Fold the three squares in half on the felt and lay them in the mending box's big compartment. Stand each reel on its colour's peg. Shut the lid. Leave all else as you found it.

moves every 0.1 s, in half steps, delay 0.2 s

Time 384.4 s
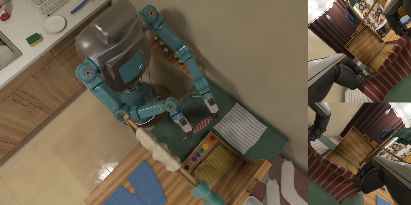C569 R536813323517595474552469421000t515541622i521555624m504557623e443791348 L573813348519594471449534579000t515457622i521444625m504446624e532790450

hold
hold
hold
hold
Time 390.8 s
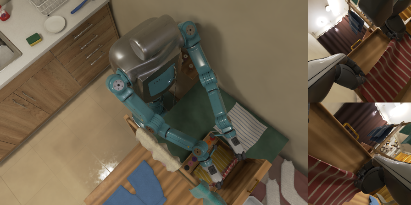C569 R571808254522587455538450422000t515541622i521555624m504557623e488788331 L602808287529583452458556571000t515457622i521444625m504446624e568789400

hold
hold
hold
hold
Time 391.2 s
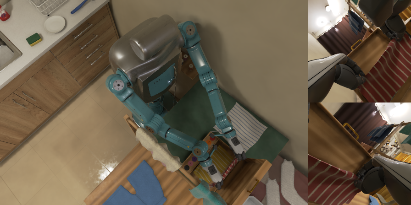C569 R571808254522587455538450422000t515541622i521555624m504557623e488788331 L602808287529583452458556571000t515457622i521444625m504446624e568789400

hold
hold
hold
hold
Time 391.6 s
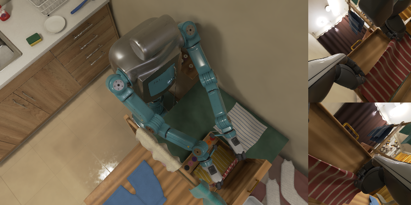C569 R571808254522587455538450422000t515541622i521555624m504557623e488788331 L602808287529583452458556571000t515457622i521444625m504446624e568789400

hold
hold
hold
hold
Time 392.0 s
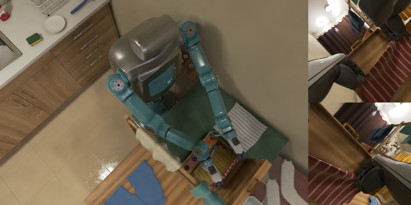C569 R571808254522587455538450422000t515541622i521555624m504557623e488788331 L602808287529583452458556571000t515457622i521444625m504446624e568789400

hold
hold
hold
hold
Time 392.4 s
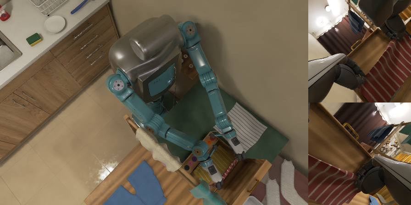C569 R571808254522587455538450422000t515541622i521555624m504557623e488788331 L602808287529583452458556571000t515457622i521444625m504446624e568789400

hold
hold
R504514495500498500500e498496493 L500514497500498500500e501498498
R508526491498498499500e496490486 L498526496500496500500e501496496
R508532488498498499500e496488483 L501532496500496500500e500494494
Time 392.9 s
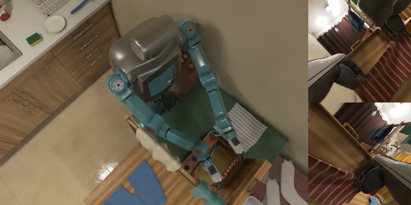C569 R571808254522587455538450422000t515541622i521555624m504557623e488788330 L602808287529583452458556571000t515457622i521444625m504446624e568788400

R507530492498496499500e496490486 L500530497500496500500e500494494
R501530496e497496492 L498528499500494500500e497496495
R500528497498498499500 L498526499500494500500e494498495
R500526500500498500500 L497528500502498501500e495498496
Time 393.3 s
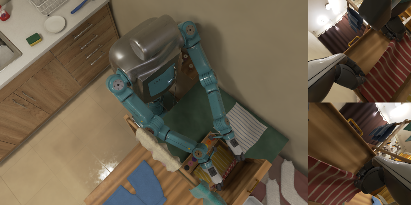C569 R572816252523586455539449423000t515541622i521555624m504557623e487786328 L602816286531583453455556570000t515457622i521444625m504446624e567787399

R497524503503498503500 L497526503503500503500e498498499
R497514503 Le500498500
R499506502
L500502500
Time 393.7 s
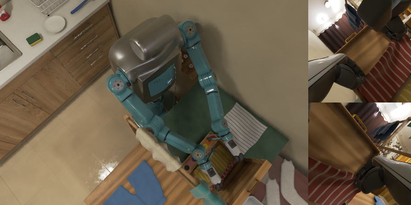C569 R572820252523587456540450423000t515541622i521555624m504557623e487786328 L601820287530584454454555570000t515457622i521444625m504446624e567787398

hold
L500500500
hold
hold
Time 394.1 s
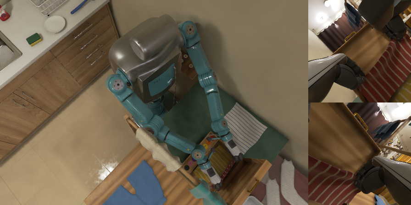C569 R572821252523587456540450423000t515541622i521555624m504557623e487786328 L601821287530584454454555570000t515457622i521444625m504446624e567787398

hold
hold
hold
hold
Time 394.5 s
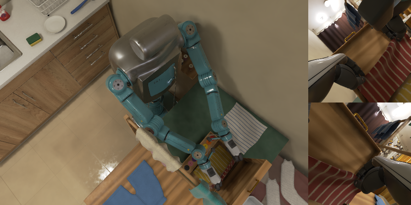C569 R572820252523587456540450423000t515541622i521555624m504557623e487786328 L601820287530584454454555570000t515457622i521444625m504446624e567787398

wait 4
Re505504510
Re511508518
Re514508520
Re513506519
